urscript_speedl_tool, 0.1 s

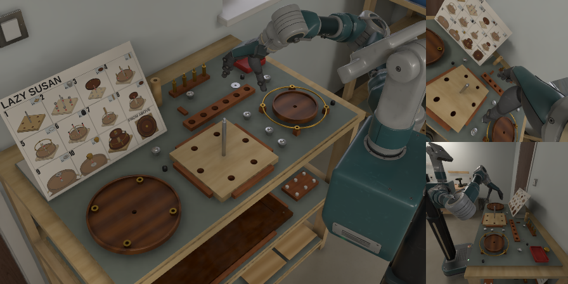R 81 784 1029, 0 100 0, -83 0 55, 96, tips 15 -12 123, 21 106 124, 4 106 125, -13 107 122, -28 104 102. Base. Camera 1066, 0 70 71, 100 0 0

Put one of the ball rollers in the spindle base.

speedl(in_tool([-0.003, -0.003, -0.001, 0.00, 0.00, 0.00]), a=5)
rq_move(0)
set_thumb([0.000, 0.000, 0.000])
set_index([0.000, 0.000, 0.000])
set_middle([0.000, 0.000, 0.000])
set_ring([0.000, 0.000, 0.000])
set_little([0.000, 0.000, 0.000])
set_base([0.163, 0.011, -0.53])
